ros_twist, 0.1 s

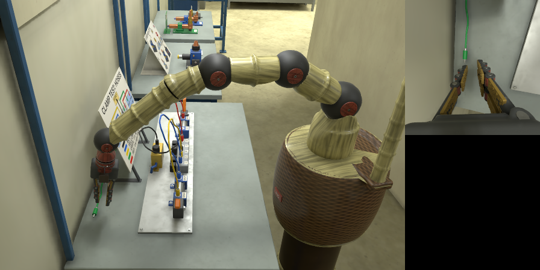R 842 -138 952, 16 -12 -98, -98 8 -17, 24. Base. Camera 751 916 1880, -22 -81 -54, -97 24 3

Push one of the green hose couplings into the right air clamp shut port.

twist: {linear: {x: 0.093, y: -0.064, z: -0.107}, angular: {x: 0.38, y: 0.12, z: -0.28}}
gripper: {position: 0.024}
cmd_vel: {linear: {x: 0.000, y: 0.000}, angular: {z: 0.00}}
